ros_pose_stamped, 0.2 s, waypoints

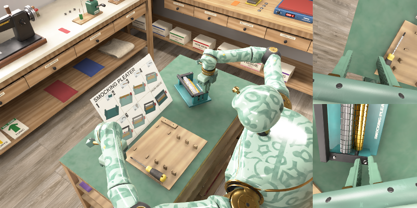R 441 -402 91, 0 0 -100, -29 -96 0, 15. L 542 260 184, 0 0 -100, 0 -100 0, 52. Base. Camera 107 659 1097, 37 -60 -71, -87 -49 -4
right_pose: {position: {x: 0.4408, y: -0.4020, z: 0.0915}, orientation: {x: -0.989, y: 0.147, z: 0.000, w: 0.000}}
right_gripper: {position: 0.0148}
left_pose: {position: {x: 0.5419, y: 0.2596, z: 0.1839}, orientation: {x: 1.000, y: 0.000, z: 0.000, w: 0.001}}
left_gripper: {position: 0.0521}
base: {forward: 0.0000, left: 0.0000, turn_left: 0.000}

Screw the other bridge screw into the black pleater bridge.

right_pose: {position: {x: 0.4404, y: -0.4021, z: 0.0912}, orientation: {x: -0.989, y: 0.147, z: 0.001, w: 0.000}}
right_gripper: {position: 0.0000}
left_pose: {position: {x: 0.5421, y: 0.2597, z: 0.1838}, orientation: {x: 1.000, y: 0.001, z: 0.000, w: 0.000}}
